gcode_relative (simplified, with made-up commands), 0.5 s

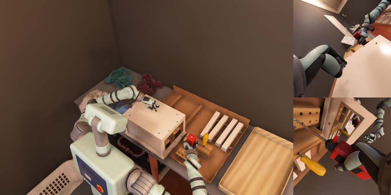R 507 -229 213, 96 -3 -26, 3 100 -2, 13, tips 11 19 106, 19 50 100, 4 40 97. L 507 60 296, 16 -45 -88, -29 83 -47, 0, tips 18 -37 67, 14 -40 105, 5 -37 62. Base. Camera -223 -627 1373, 50 52 -69, 65 -75 -9

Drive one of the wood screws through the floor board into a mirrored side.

T1 G91 G1 X0.2 Y0.4 Z12.0 A0.0 B0.0 C0.0 S0.0
